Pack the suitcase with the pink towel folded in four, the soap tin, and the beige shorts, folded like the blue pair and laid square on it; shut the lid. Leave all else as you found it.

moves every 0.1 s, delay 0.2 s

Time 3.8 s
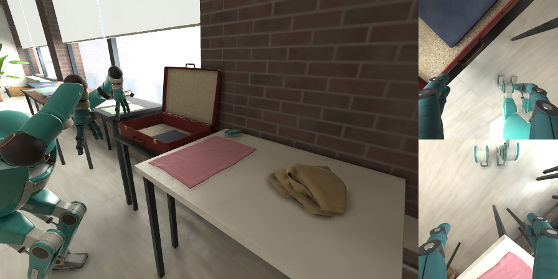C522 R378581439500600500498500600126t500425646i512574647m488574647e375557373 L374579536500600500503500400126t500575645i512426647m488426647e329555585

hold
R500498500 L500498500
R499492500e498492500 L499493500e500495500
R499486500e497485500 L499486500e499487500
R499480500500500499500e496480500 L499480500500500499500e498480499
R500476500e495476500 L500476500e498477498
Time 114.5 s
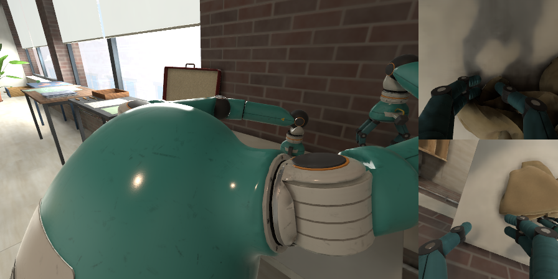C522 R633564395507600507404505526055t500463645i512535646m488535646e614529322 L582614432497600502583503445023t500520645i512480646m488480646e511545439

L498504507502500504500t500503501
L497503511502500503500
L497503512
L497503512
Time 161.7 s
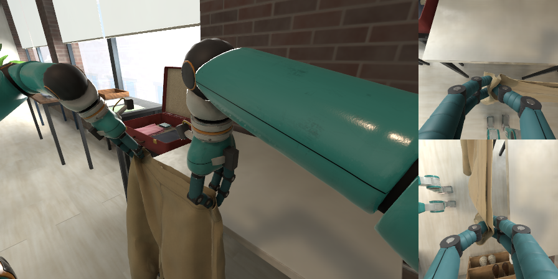C522 R502560326500598521569485571000t500491646i512504647m488505648e537521251 L451562375536585537572500431000t500513645i512499647m488497646e368515395

hold
hold
hold
R504510504498500501500 L504510505498500502500
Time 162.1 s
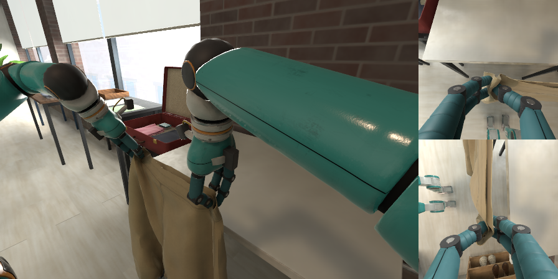C522 R502560326500598521569485571000t500491646i512504647m488505648e537521251 L451562375536585537572500431000t500513645i512499647m488497646e368515395

R508520508497500501500 L509520509495500504500
R510524511497500500500e500508509 L511524512494500505500
R510522511497500500500 L511522512495500505500
R510521511497500501500 L511521511495500505500
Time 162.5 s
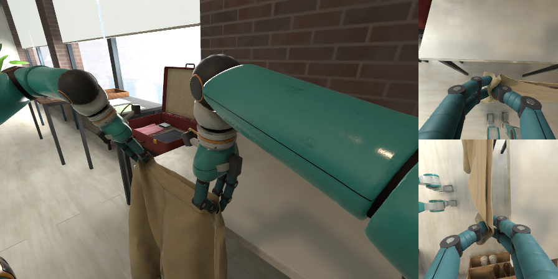C522 R505567329499598518569488571000t500491646i512504647m488505648e537524253 L454569378532589532572499431000t500513645i512499647m488497646e370519396

R511521511497500501500 L512520511495500505500
R512520512497500500500 L512519512495500506500
R512519513497501500500 L513518513495500505500
R512517513497501500500 L513517514495500505500
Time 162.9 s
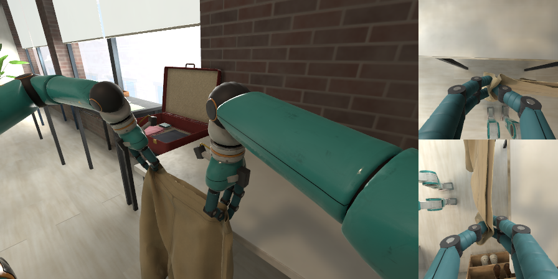C522 R510576334498599513569492572000t500491646i512504647m488505648e537529258 L459578383524594525572500431000t500513645i512499647m488498646e376523397

R513516513497500500500 L513515514495500505500
R513516513497500500500 L514514514495500504500e514505500
R513515513498500500500 L514514514496500503500
R514513514498500500500 L514512515496500503500
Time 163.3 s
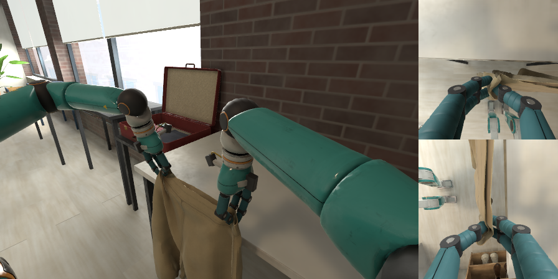C522 R515583340498600508570496572000t500491646i512504647m488505648e536533264 L465586390517597518572500431000t500513645i512499646m488498646e382527398

R515513515498500499500 L515512515497500503500
R515513516 L516512516497500503500
R516512516499500499500 L516512516497500503500
R516511516498500500500 L516511517497500503500
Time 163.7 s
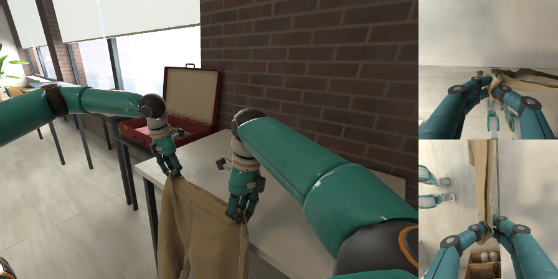C522 R522589347499600505570497572000t500491646i512504647m488505648e533536271 L471591396512598513572500431000t500513645i512499646m488498646e390531397

R516511517498500500500 L517510518497500503500
R517510518498500499500 L518509518497500503500
R518509518498500499500e487501521 L519508518497500503500
R518508519 L519507519497500503500
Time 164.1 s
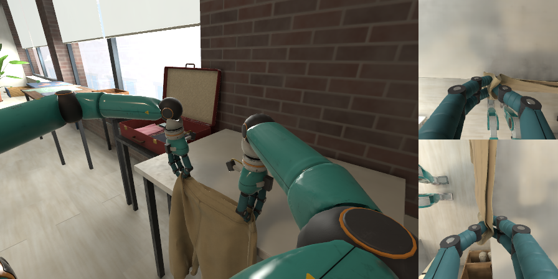C522 R529594355499600502570500572000t500491646i512504647m488505648e529539279 L479596404507599507572500431000t500513645i512499646m488498646e400535395

R517507518499500499500 L518505518497500503500
R511504511499500499500 L511502511
L504500504
hold
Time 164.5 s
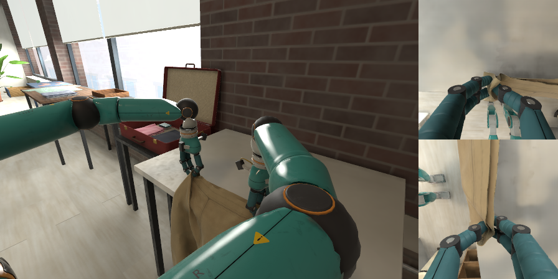C522 R536597362499600500570501572000t500491646i512504647m488505648e523540289 L485599411503600503572500431000t500513645i512499646m488498646e411538391

hold
hold
hold
hold
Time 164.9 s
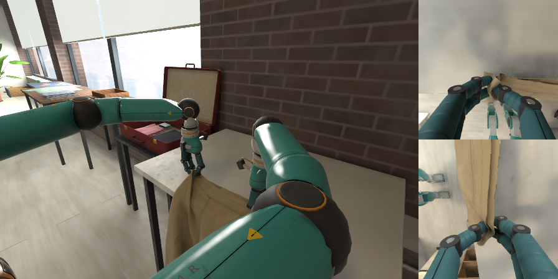C522 R536597362500600500570500572000t500491646i512504647m488505648e523540289 L486599411503600504572500431000t500513645i512499646m488498646e411538391

R501500500
hold
hold
hold
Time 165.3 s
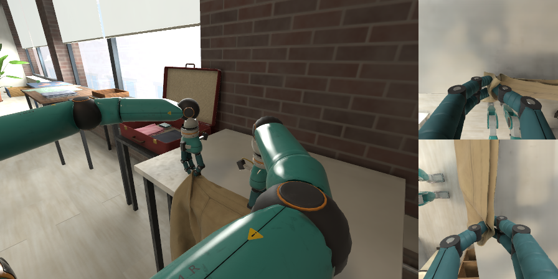C522 R536597362500600500570500572000t500491646i512504647m488505648e523540289 L486599411503600504572500431000t500513645i512499646m488498646e411537391

R500499500
hold
B502500500
B508500500
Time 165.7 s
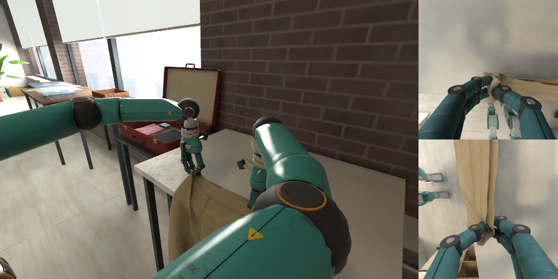C522 R536597362500600500570500572000t500491646i512504647m488505648e523540289 L486599411503600504572500431000t500513645i512499646m488498646e411537391

B517500500
B527500500
B537500500
B546500500
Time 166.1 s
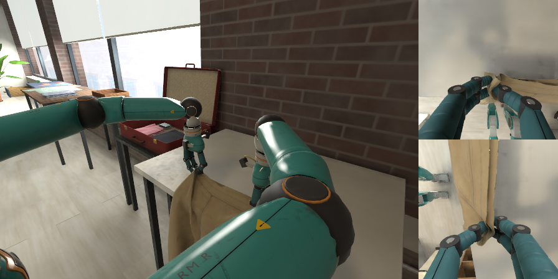C522 R540596366500600500570500572000t500491646i512504647m488505648e527540293 L490598416504600504572500431000t500513645i512499646m488498646e416537396

L501501501 B553500500
B559500500
B563500500
B566500500
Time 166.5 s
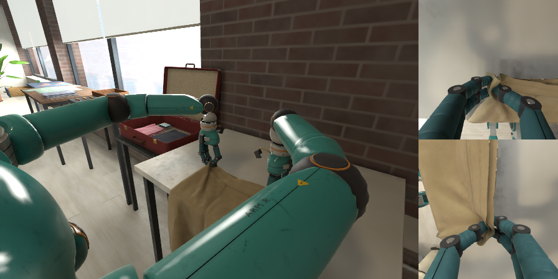C522 R556597383500600500570500572000t500491646i512504647m488505648e543540310 L506599432504600504572500431000t500513645i512499646m488498646e431537412

B567500500
B567500500
B565500500
B562500500
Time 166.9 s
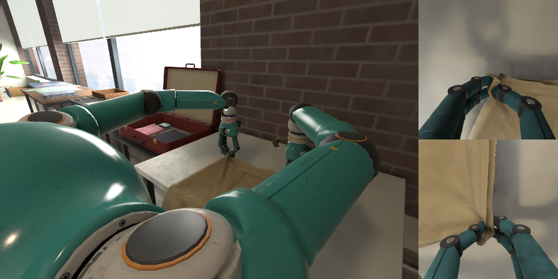C522 R577597404500600500570500572000t500491646i512504647m488505648e563540331 L526599453503600504572500431000t500513645i512499646m488498646e452537434

B557500500
B551500500
B544500500
B535500500
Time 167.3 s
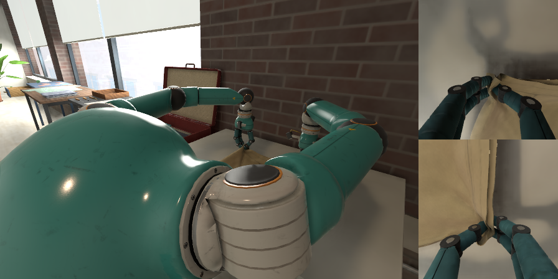C522 R595597423499600500570501572000t500491646i512504647m488505648e581540349 L544599472503600504572500431000t500513645i512499646m488498646e469537452

B526500500
B516500500
hold
hold
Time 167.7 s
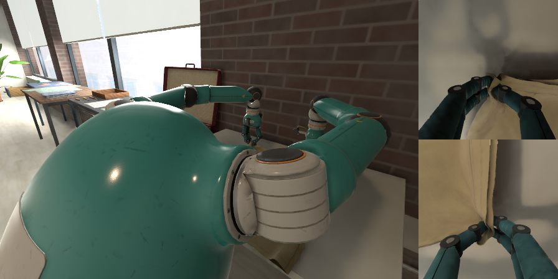C522 R603597432499600500570501572000t500491646i512504647m488505648e589540358 L553599481503600503572500431000t500513645i512499646m488498646e478537461

hold
hold
hold
hold
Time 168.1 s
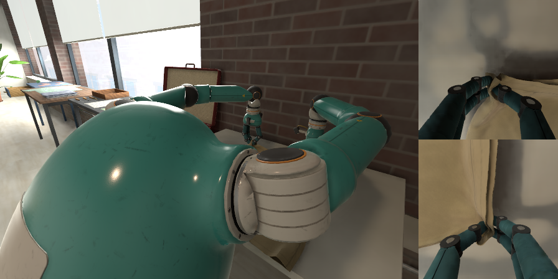C522 R603597431500600500570500572000t500491646i512504647m488505648e589540358 L552599480503600504572500431000t500513645i512499646m488498646e478537461

hold
hold
R503504503502500498500 L504504504501500499500
R507508507504500496500 L507508508503500497500
R508510508505500495500 L508511509503501497500
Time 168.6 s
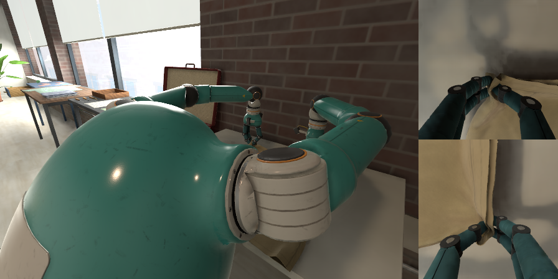C522 R603597431500600500570500572000t500491646i512504647m488505648e590540358 L552599481504600504572500431000t500513645i512499646m488498646e478538461

R507509508506500494500 L507511508503501497500
R508509507505500495500 L507511507503500497500
R508510507504500496500 L507511507503500497500
R508511508 L507512507
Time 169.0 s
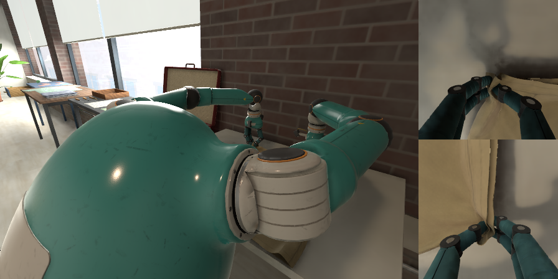C522 R606601435508599508569489571000t500491646i512504647m488505648e590542357 L556604485508599508571500430000t500513645i512499647m488498646e479541460

R507512508 L506512507
R508511508 L505512506
R507510507 L505512505
R504506504 L503508503
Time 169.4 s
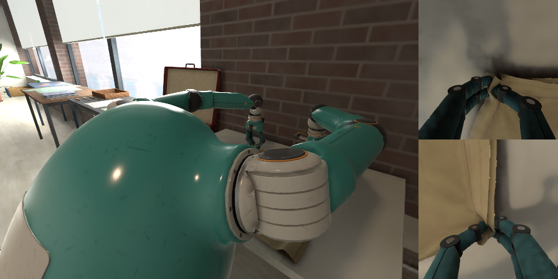C522 R610606439510599510569486571000t500491646i512504647m488505648e587546361 L559609488510599510571500430000t500513645i512499647m488498646e483544458

hold
hold
L500500500
R501501500
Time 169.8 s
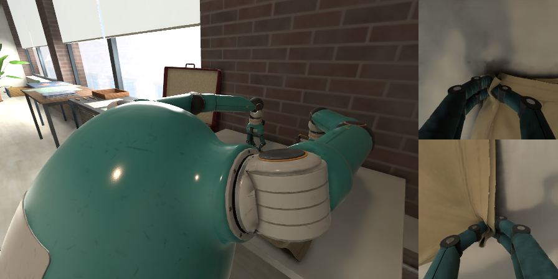C522 R611608440510599510569485571000t500491646i512504647m488505648e586547362 L560611489510599510571500430000t500513645i512499647m488498646e484545457

Rt500523487i500481490 L500501500t500479490i500517491
Rt500512492i500492494m500492494 Lt500488494i500506495m500504496
Rt500491498i500513499m500512499 Lt500507499i500484500m500484500
Rt500477499i500527499m500527499 Lt500519501i500475500m500476501
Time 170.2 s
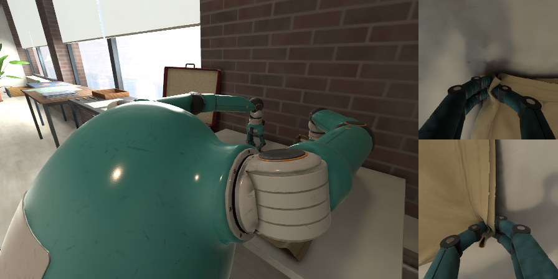C522 R612608440510599510569485571000t500491646i512504647m488505647e586547362 L560612488510599510571500430000t500513645i512499647m488497646e484545458

Rt500475501i500527500m500527500 Lt500523501i500476500m500477501
Rt500479501i500522500m500522500 Li500478500m500478501
Rt500491500i500510500m500510500 Lt500508500m500488500
Rt500497500 Lt500501500
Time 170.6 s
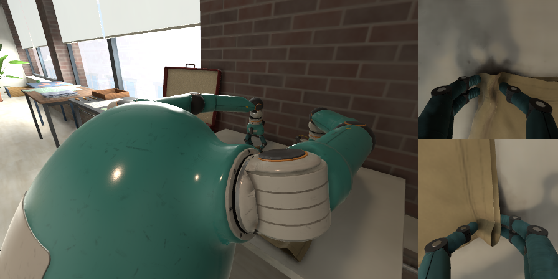C522 R612608440511599510569485571044t500468645i512529646m488530647e586547362 L560612489510599510571500430042t500533645i512474646m488474646e484545458

R500499501 L500500501i500497500m500498500
R502497502 L497499504500500499500t500499500
R503495503 L494498506
R502493503 L494497506
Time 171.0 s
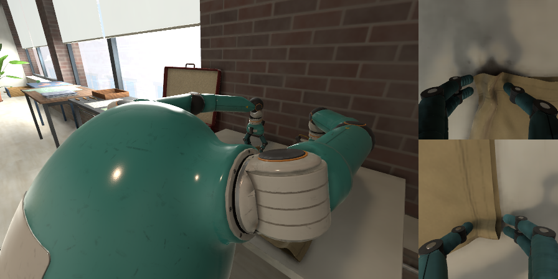C522 R612608440510599511569485571051t500465645i512533646m488533647e585547363 L559611489511599510571500430050t500534645i512467646m488467646e483545458

R501492502 L496497504501500500500
R501492500 L497495503
R500492499 L498493502
R500491499 L498490501
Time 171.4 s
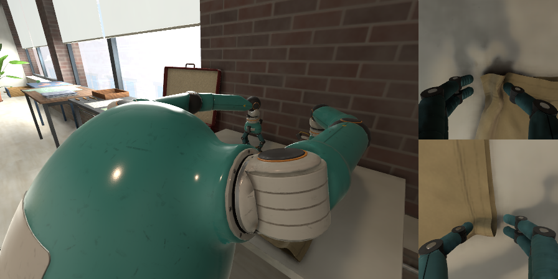C522 R613604441510599511569485571051t500465645i512533646m488533647e584545364 L557610491511599511571500430050t500534645i512467646m488467646e481544459

R500490500 L498489501
R500490500 L498488501
R499490499 L498486500
R498489498 L498484499
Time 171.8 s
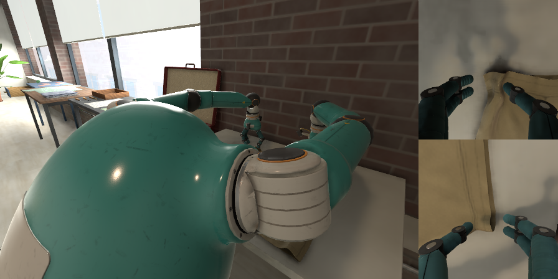C522 R613600441511599511569485571051t500465645i512533646m488533647e585543363 L556605492511599511571500430050t500534645i512467646m488467646e480542460

R498490498 L499484499
R499494499 L499490500
hold
hold
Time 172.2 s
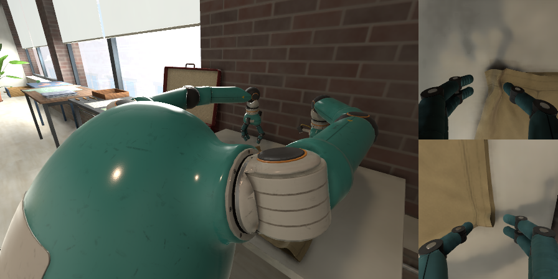C522 R612596440511599511569485571051t500465645i512533646m488533647e586541362 L556599492511599511571500430050t500534645i512467646m488467646e479539460

hold
hold
hold
R499500500
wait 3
